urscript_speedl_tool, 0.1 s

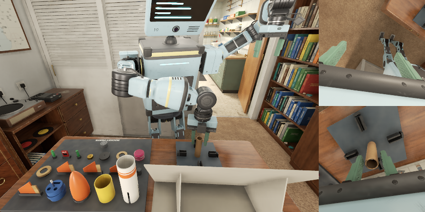R 163 424 493, 0 100 -1, 97 0 -23, 40. L 511 101 732, 0 100 0, -97 0 -23, 110. Base. Camera 521, -1 45 89, 100 2 0

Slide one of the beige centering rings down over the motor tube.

speedl(in_tool([-0.001, -0.005, -0.084, 0.00, 0.00, 0.00]), a=5) # right
rq_move(163) # right
speedl(in_tool([0.000, 0.000, 0.000, 0.00, 0.00, 0.00]), a=5) # left
rq_move(0) # left
set_base([0.000, 0.000, 0.00])
